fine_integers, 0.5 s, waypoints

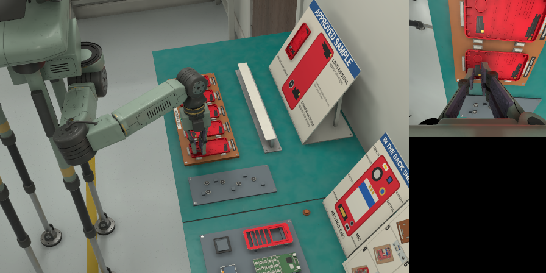R 540 -249 37, 0 -6 -100, 100 6 0, 13. Base. Camera 423 -1399 1203, 9 71 -70, 98 -17 -5
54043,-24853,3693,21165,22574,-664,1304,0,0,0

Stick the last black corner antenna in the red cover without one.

53944,-24867,3681,21169,22569,-661,2804,-4,-2,-1
